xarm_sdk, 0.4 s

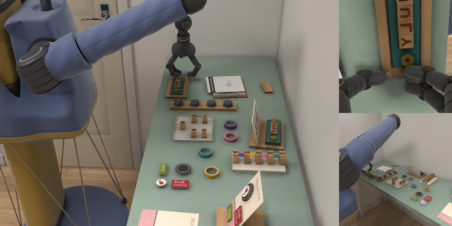R 552 308 20, -1 -1 -100, -98 20 1, 29, tips 0 -27 159, 15 25 160, -15 26 160. Base. Camera 575 -1553 985, -5 84 -53, 100 3 -4
arm.set_servo_cartesian([551.9, 308.2, 20.3, 179.7, -0.5, -101.8])
arm.set_gripper_position(164)
arm.move_thumb(0.0, -26.6, 158.5)
arm.move_index(15.2, 24.9, 160.1)
arm.move_middle(-15.2, 25.7, 160.1)
base.move(0.0, 0.0, 0.0)

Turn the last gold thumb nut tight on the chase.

arm.set_servo_cartesian([512.3, 279.7, 21.3, 179.9, -0.3, -101.6])
arm.move_thumb(0.0, -26.2, 158.5)
arm.move_index(15.2, 24.7, 160.1)
arm.move_middle(-15.2, 25.8, 160.0)
base.move(0.1, 0.0, 0.0)
